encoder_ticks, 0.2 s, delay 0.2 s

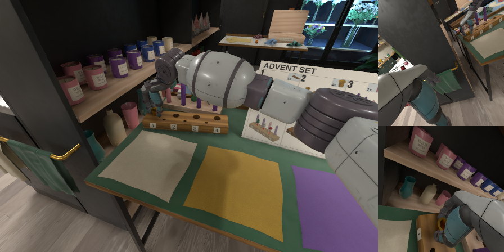R joints 120 12 -81 76 70 -59 17, 874 197 61, 4 -1 -100, 67 74 2, 30, tips 20 32 153, 30 82 155, 5 83 154. L joints -2 55 75 129 82 -94 5, 408 599 154, 0 0 -100, -100 0 0, 119, tips 21 13 152, 30 -130 154, 6 -130 154. Torso joints 283. Base. Head 4 37. Camera 263 6 446, 80 6 -60, 7 -100 0
3410,2185,1123,2910,2840,1375,2246,30,20,32,153,30,82,155,5,83,154,2030,2674,2904,3517,2980,978,2105,119,21,13,152,30,-130,154,6,-130,154,283,0,0,2048,2093,2469

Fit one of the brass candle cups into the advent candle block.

3409,2190,1125,2916,2835,1380,2249,30,21,32,154,30,82,155,6,83,154,2030,2674,2905,3517,2980,978,2104,119,21,13,152,30,-130,154,6,-130,154,283,0,0,2048,2094,2469
